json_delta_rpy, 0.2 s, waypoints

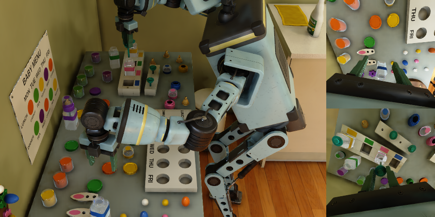R 551 -52 201, 0 0 -100, -77 64 0, 30. L 441 646 161, -1 0 -100, -99 14 1, 68. Base. Camera 92 1408 1050, 15 -76 -63, -98 -20 0

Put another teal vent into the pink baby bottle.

{"right": {"position": {"x": -0.2, "y": 0.1, "z": 0.0}, "grip": 0.18}, "left": {"position": {"x": -6.1, "y": 52.7, "z": -5.1}, "rotation": {"roll": 0.6, "pitch": -0.4, "yaw": 0.5}}, "base": {"forward": -0.1, "left": 0.1, "turn_left": 0.0}}
